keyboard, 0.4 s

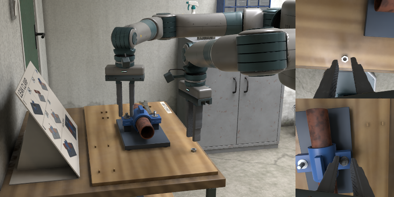R -78 444 1314, 0 100 0, -100 0 5, 26. L 140 474 1177, 0 100 1, -38 -1 92, 29. Base. Camera 1342, 0 29 96, 100 1 0

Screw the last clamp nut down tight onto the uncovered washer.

R> r1 w1 q46 x6
